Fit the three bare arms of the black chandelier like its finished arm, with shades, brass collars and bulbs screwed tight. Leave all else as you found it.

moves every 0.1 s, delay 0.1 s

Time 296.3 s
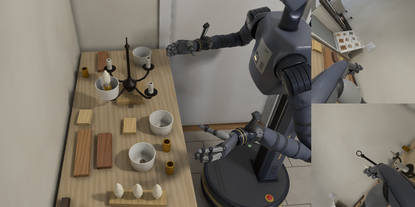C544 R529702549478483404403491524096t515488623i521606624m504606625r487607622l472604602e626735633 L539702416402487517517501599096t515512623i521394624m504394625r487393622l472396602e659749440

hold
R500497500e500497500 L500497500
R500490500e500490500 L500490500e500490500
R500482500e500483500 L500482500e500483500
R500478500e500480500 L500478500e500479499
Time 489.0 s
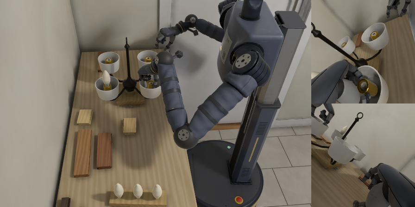C544 R507733604452585477423447464032t515514624i515579626m506544574r490540566l479539560e620731612 L494723516500600500565500424017t512475624i516432625m507455570r490458561l479459556e528712428

Lt498478495i504520494
Lt500477495i504521493
Lt501476496i502521494
Lt503476496i500521493
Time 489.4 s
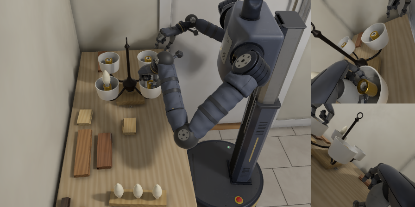C544 R507733604452585477423447464032t515514624i515579626m506544574r490540566l479539560e620731612 L494723516500600500565500424013t504472623i525434625m507455570r490458561l479459556e528712428

Lt505477497i496521494
Lt497497500i503503500
Lt497500500i504500500
Lt496502500i505499500
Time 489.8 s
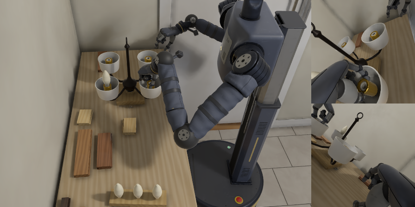C544 R507733604452585477423447464032t515514624i515579626m506544574r490540566l479539560e620731612 L494723516500600500565500424008t497469624i531437626m507455570r490458561l479459556e528712428

L500501500t499503500i502497500
Lt505507500i495493500
Lt513509500i487491500
Lt517508500i483493500
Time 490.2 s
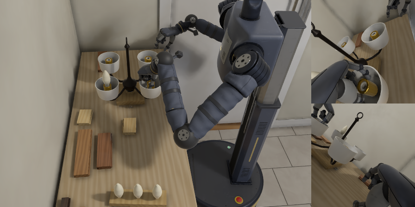C544 R507733604452585477423447464032t515514624i515579626m506544574r490540566l479539560e620731612 L494724516500600500565500424015t499474624i531432625m507455570r490458561l479459556e528712428

Lt514503500i487498500
Lt508493499i494507499
Lt504483496i500517496
Lt502479495i502521495
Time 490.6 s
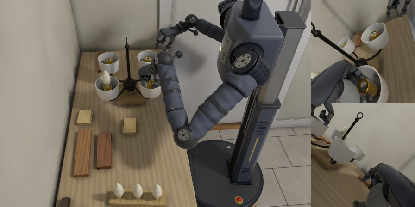C544 R507733604452585477423447464032t515514624i515579626m506544574r490540566l479539560e620731612 L494724516500600500565500424019t514477624i516430625m507455570r490458561l479459556e528712428

Lt498480495i503521494
Lt497480495
Lt497479495i504520494
Lt498478495i504521493
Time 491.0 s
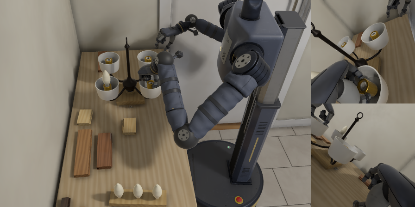C544 R507733604452585477423447464032t515514624i515579626m506544574r490540566l479539560e620731612 L494724516500600500565500424017t511475624i517431625m507455570r490458561l479459556e528713428

L499500499t500477495i504521493
Lt501476495i502522493
Lt503476496
Li497522494
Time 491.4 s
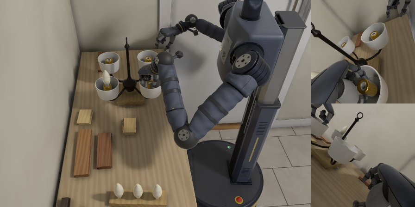C544 R507733604452585477423447464032t515514624i515579626m506544574r490540566l479539560e620731612 L494724516500600500565500424012t503472624i526435625m507455570r490458561l479459556e528713428

Lt506477497i496521494
Lt496498500i504503500
Lt495501500i505499499
Lt497503500i504497500
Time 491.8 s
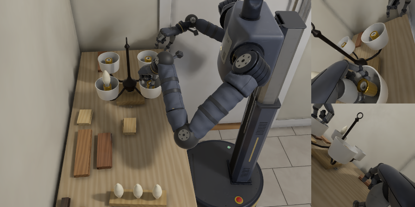C544 R507733604452585477423447464032t515514624i515579626m506544574r490540566l479539560e620731612 L494724516500600500565500424007t497469624i532438626m507455570r490458561l479459556e528712428

Lt502506500i498494500
Lt510508500i490492500
Lt516509500i484492500
Lt516506500i485495500
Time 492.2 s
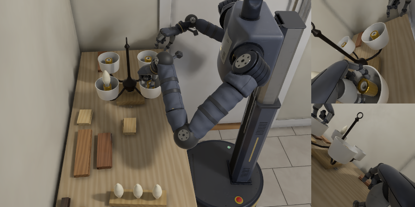C544 R507733604452585477423447464032t515514624i515579626m506544574r490540566l479539560e620731612 L494724516500600500565500424017t502475624i527431625m507455570r490458561l479459556e528712428

Lt510498499i491503499
Lt505487497i497513497
Lt502480495i501520495
Lt498480495i503521495
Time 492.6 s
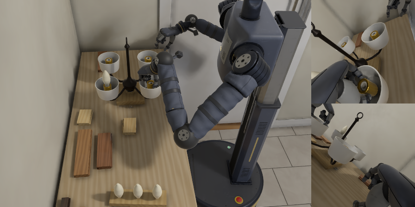C544 R507733604452585477423447464032t515514624i515579626m506544574r490540566l479539560e620731612 L494724516500600500565500424018t514476624i515430625m507455570r490458561l479459556e528712428

Lt498480495
Lt498480495i504520494
Lt499479495i504521493
Lt499478495i504521493
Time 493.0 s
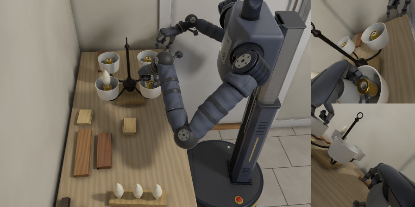C544 R507733604452585477423447464032t515514624i515579626m506544574r490540566l479539560e620731612 L494724516500600500565500424017t509475624i517432625m507455570r490458561l479459556e528713428

Lt500477496i504521494
Lt501476496i502522494
Lt504476497i500522494
Lt506477496i497522493
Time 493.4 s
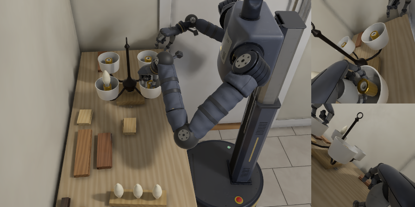C544 R507733604452585477423447464032t515514624i515579626m506544574r490540566l479539560e620731612 L494724516500600500565500424010t501471624i527435626m507455570r490458561l479459556e528712428

Lt498498500i503503499
Lt497501501i503500500
Lt497503501i503498500
Lt500504500i500496500
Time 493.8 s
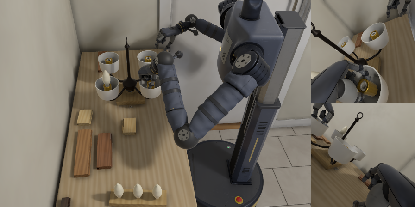C544 R507733604452585477423447464032t515514624i515579626m506544574r490540566l479539560e620731612 L494724516500600500565500424008t496469624i533437625m507455570r490458561l479459556e528712428

Lt507507500i494493500
Lt515509500i487491500
Lt517508500i484493500
Lt513502499i488499499
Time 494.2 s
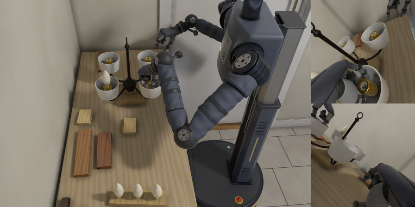C544 R507733604452585477423447464032t515514624i515579626m506544574r490540566l479539560e620731612 L494724516500600500565500424020t506477625i524429625m507455570r490458561l479459556e528712428

Lt507492498i495509498
Lt503482496i500518496
Lt502479495i502521495
Lt498480495i503520495
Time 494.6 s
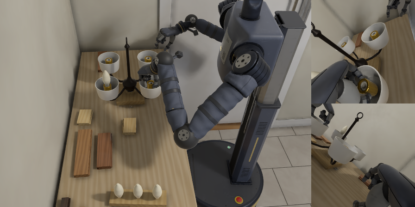C544 R507733604452585477423447464032t515514624i515579626m506544574r490540566l479539560e620731612 L494724516500600500565500424018t515476624i515431625m507455570r490458561l479459556e528712428

Lt497480495
Lt497479495i504520494
Lt497478495i504521494
Lt498477495i504521494
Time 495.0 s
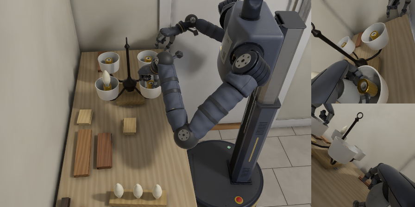C544 R507733604452585477423447464032t515514624i515579626m506544574r490540566l479539560e620731612 L494724516500600500565500424017t510475624i518432625m507455570r490458561l479459556e528712428

Lt500476495i503522493
Lt502476496i501522494
Lt504476496i498522493
Lt506477496i495521493
